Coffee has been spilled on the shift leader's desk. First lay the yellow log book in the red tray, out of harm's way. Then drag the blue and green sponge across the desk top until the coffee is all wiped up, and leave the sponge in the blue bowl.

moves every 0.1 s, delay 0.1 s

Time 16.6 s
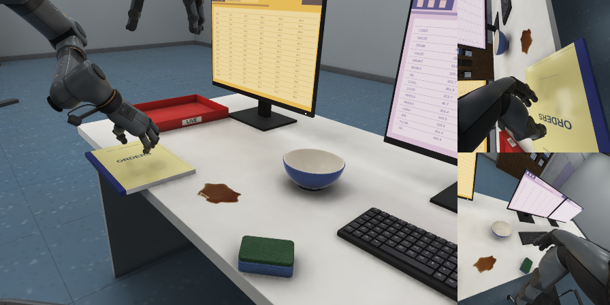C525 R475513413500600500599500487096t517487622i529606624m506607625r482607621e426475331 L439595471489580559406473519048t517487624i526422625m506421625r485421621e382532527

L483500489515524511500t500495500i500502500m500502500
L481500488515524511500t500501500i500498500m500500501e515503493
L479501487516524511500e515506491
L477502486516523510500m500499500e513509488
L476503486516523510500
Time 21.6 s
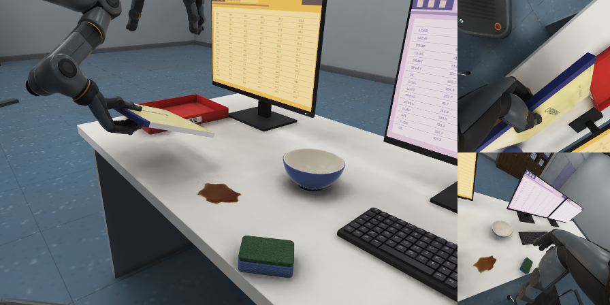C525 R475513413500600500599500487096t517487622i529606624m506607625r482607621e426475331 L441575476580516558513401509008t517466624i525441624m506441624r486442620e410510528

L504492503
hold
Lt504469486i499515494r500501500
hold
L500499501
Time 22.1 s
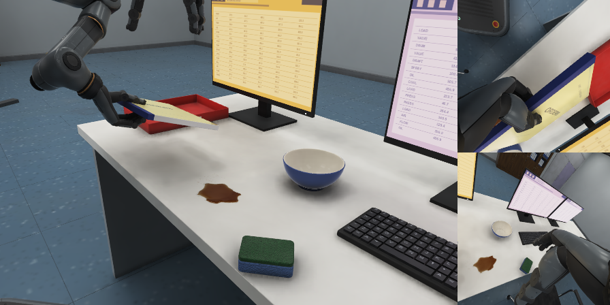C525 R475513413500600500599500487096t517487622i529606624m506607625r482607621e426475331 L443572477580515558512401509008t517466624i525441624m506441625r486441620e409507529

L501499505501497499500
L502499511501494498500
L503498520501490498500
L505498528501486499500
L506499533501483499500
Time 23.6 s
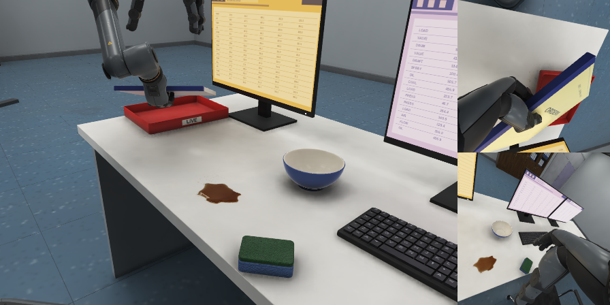C525 R475513414500600500599500487096t517487622i529606624m506607625r482607621e426475331 L451573526514514598502401514008t517466624i525441624m506441625r486441620e401490536

L507501536497483499500
L507502536496483499500
L507502537496483498500
L507502537497483498500
L507501536497484499500
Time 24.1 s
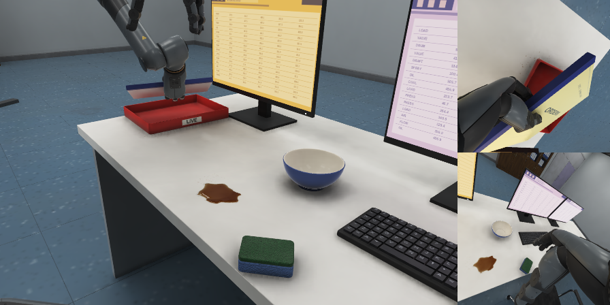C525 R475513414500600500599500487096t517487622i529606624m506607625r482607621e426475331 L454576547481522596494402521008t517466624i525441624m506441625r486441620e400487537

L507501536496484499500t504468485
L507501536497483498500
L507502535497484499500
L506501532497486499500
L505500524498489499500
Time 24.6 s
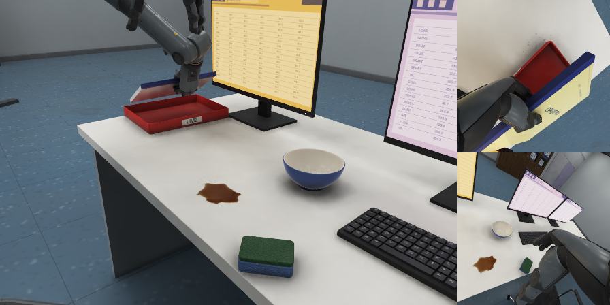C525 R475513414500600500599500487096t517487622i529606624m506607625r482607621e426475331 L457578566453530583485404525008t517466624i525441624m506441625r486441621e403491535

L503499515500493500500e509506495
L501498506501497500500e506501497
hold
hold
hold
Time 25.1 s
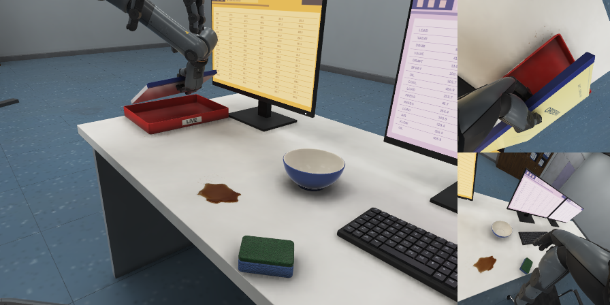C525 R475513414500600500599500487096t517487622i529606624m506607625r482607621e426475331 L458579572445532577481405526008t517466624i525441624m506441625r486441621e407493533

hold
hold
L499497499501500501500
hold
hold
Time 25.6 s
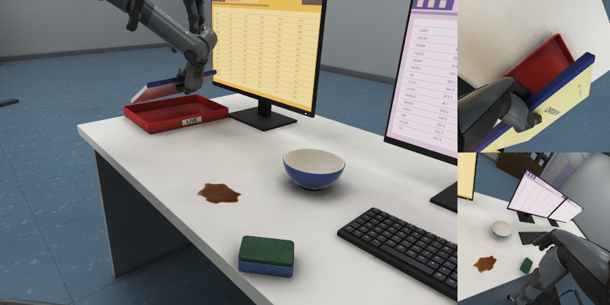C525 R475513414500600500599500487096t517487622i529606623m506607625r482607621e426475331 L458578572445531578482405525008t517466624i525441624m506441625r486441621e407493533

hold
L500501498501501501500
L500504497500502500500
L499509498499502499500
L498511500498501498500
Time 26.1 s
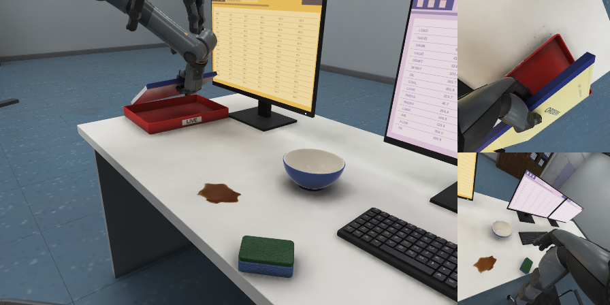C525 R475513414500600500599500487096t517487622i529606624m506607625r482607621e426475331 L458580572447532578482405527008t517466624i525441624m506441625r486441621e407493533

L497513502496501498500
L496512503496501497500t505468485i499514495
L497508503498500498500
L498504502499500499500
hold
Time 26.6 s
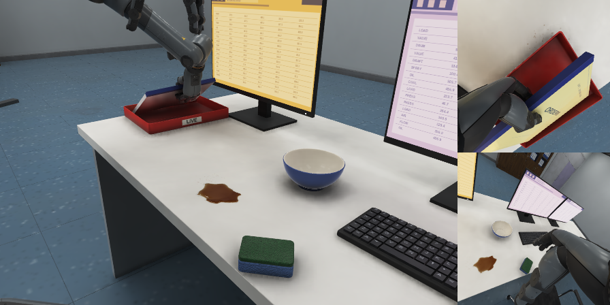C525 R475513414500600500599500487096t517487622i529606624m506607625r482607621e426475331 L456587573449540576478408533008t517466624i525440624m506441625r486441621e405495534

hold
L500498499
hold
Lt500489496i500497500m500495500r499493500
Lt494518500i501494500m500494499
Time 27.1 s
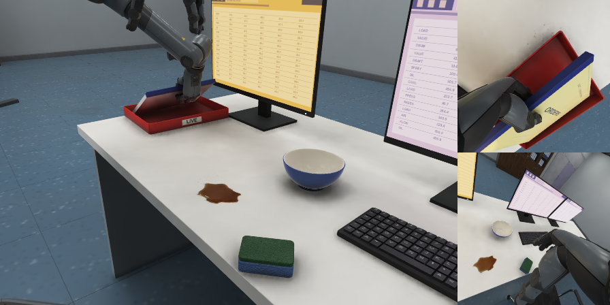C525 R475513414500600500599500487096t517487622i529606623m506607625r482607621e426475331 L456588573449540576478409534008t517466624i525440624m506441625r486441621e405495534

Lt493525501i501487503m500490502r499487503
Lt494525501i501487502m500487503r499487503
L499500500499500499500t495525498i501487501m500487503r499487502
Lt497517498i501487500m500486502r499487501
L499499500500500500500t498510499i501487499m500486501r499487500
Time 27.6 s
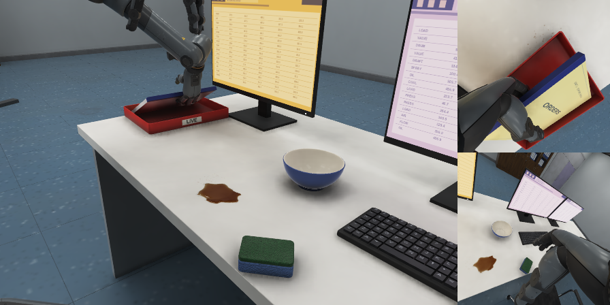C525 R475513413500600500599500487096t517487622i529606624m506607625r482607621e426475331 L456588573450541576477409534057t509494623i526420627m506420628r485421624e405495534

L500499499i501487499m500486500r499487499
Lt500499500i501487498m500486499r499487499
Li501487497m500486499r499487498
Li501487496m500486498r499487497
Li501487495m500486497r499487496
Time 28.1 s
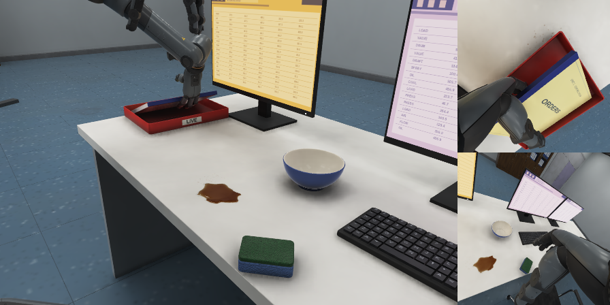C525 R475513413500600500599500487096t517487622i529606624m506607625r482607621e426475331 L457588573450540576478409534085t508499623i529398624m506398629r483400623e405495534

Li501487495m500486496r499487496
Li501488494m500486495r499487495
Li501488493m500487495r499487494
Lm500487494r499488494
Li501492494m500487493r499488493
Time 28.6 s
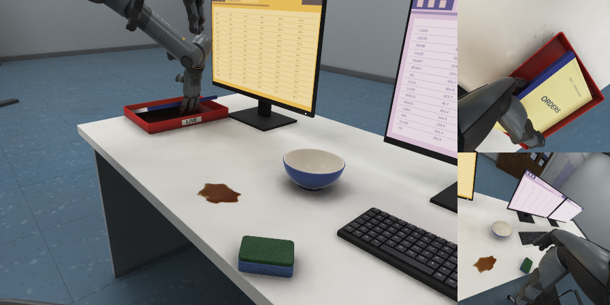C525 R475513413500600500599500487096t517487622i529606623m506607625r482607621e426475331 L457588573450541576478409534096t508499623i531376614m506376622r481380615e405495534

Li501493494m500487492r499488492
Li501493494m500488492r499489492
Li501493493m500490493r499490491
Li501492492m500493495r499492493
Lt500501500i501493492m500495496
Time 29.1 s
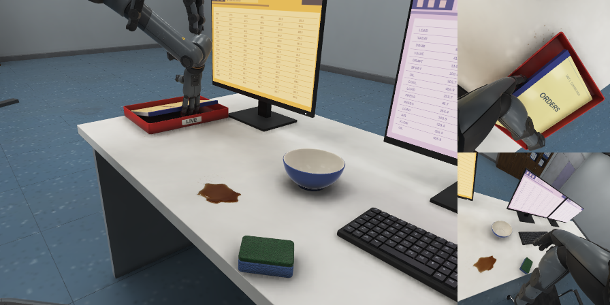C525 R475513413500600500599500487096t517487622i529606624m506607625r482607621e426475331 L457588573450541576477409534096t508500623i533362602m506358611r479362603e405495534

Lt500505499i501493492m500496497r500497497
Lt500504499m500498498r500497497
Lt499504500i500501501m500500501r500499499
Lt499504499i500504504m500503504r500500501
Li499504505m500504505r500502502
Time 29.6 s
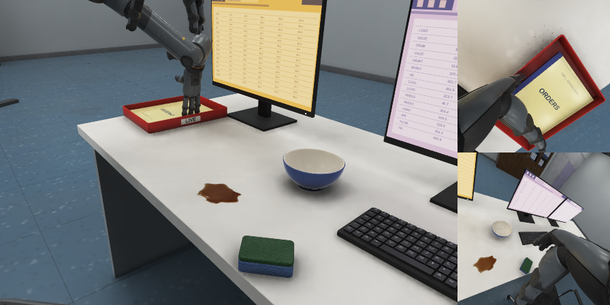C525 R475513413500600500599500487096t517487622i529606624m506607625r482607621e426475331 L456588573450541576477409534096t508505623i534356595m506350604r478356597e405495534

Lt500501499i500503503m500504505
L499499500t500502499r500501500
L499497499t500503500m500503503r500501500
L499496498i500500501m500498497r500500501
L500489498m500496495r500500501
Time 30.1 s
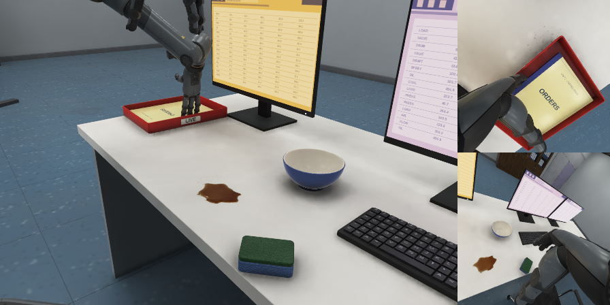C525 R475513413500600500599500487096t517487622i529606624m506607625r482607621e426475331 L456587573450541576477409534096t507509622i533360599m506352608r478359599e405494534

L500481497t500498500m500496495
L500471498t500496500i500500499m500499498r500500499
L499463499t500497501i500498498m500501501r500500499
L499461500500499500500t500502500i500497497
L499463500
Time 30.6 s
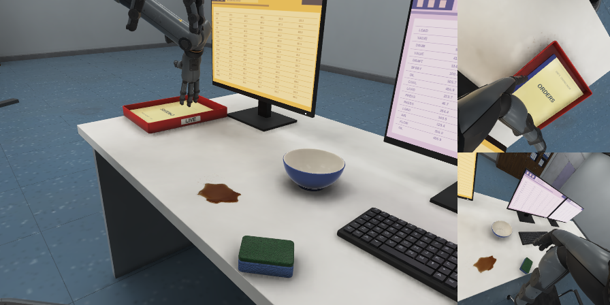C525 R475513413500600500599500487096t517487622i529606624m506607625r482607621e426475331 L456572572450541576477409534096t507507622i533360600m506349603r478358599e401487536

L499472500t500499500
L500481500t501494501i500501501
L500490500t501494501
Lt500501500i500502502
Lt499504499
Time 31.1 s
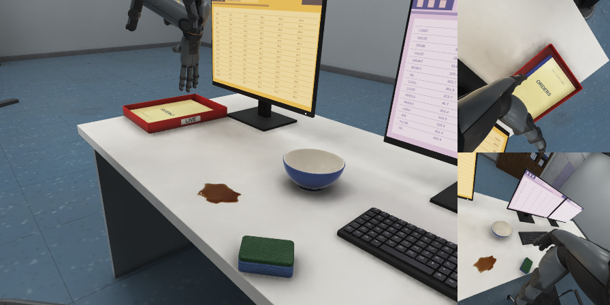C525 R475513413500600500599500487096t517487622i529606623m506607625r482607621e426475331 L456561572449541576477409534096t508504623i533358598m506350604r478358599e398480537

hold
Lt500499500
Lt500498500
L500500500t500499500
L500501500t500501500
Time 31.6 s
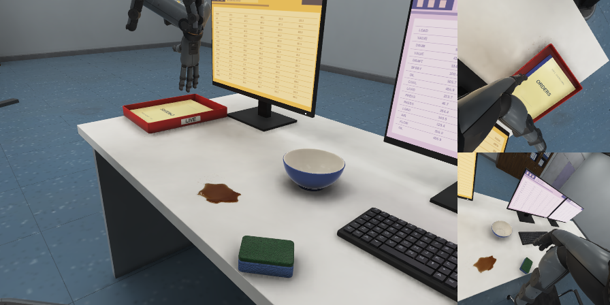C525 R475513413500600500599500487096t517487622i529606623m506607625r482607621e426475331 L456561572449541576477409534096t507507622i533359599m506350604r478358599e398480537

Lt500502500
L500500500t500501500
Lt500498500
Lt501497501
R499500497 L501499497t510505500i498519517m500537520r503527519
